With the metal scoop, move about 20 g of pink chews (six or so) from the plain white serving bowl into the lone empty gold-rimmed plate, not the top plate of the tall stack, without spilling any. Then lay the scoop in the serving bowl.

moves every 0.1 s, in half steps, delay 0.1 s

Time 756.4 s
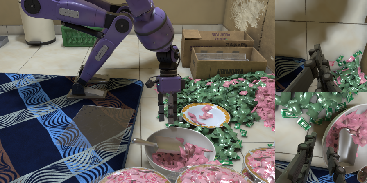C528 R533656483504596472512472405032e492524479 L517635668509600502596491526000e541519723

R503530489
R502528491
R500526494
R501522496
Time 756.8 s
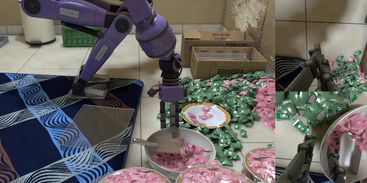C528 R534663481503597474512474404032e493530482 L517635668509600502596491526000e541519723

R499514496
R499506498
hold
R500500500
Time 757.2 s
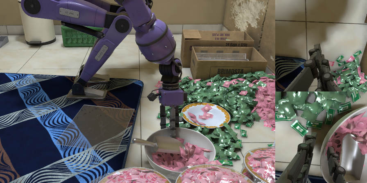C528 R534666480503597474512474404032e493533483 L517635668509600502596491526000e541519723

R500500500500500500475
hold
hold
hold
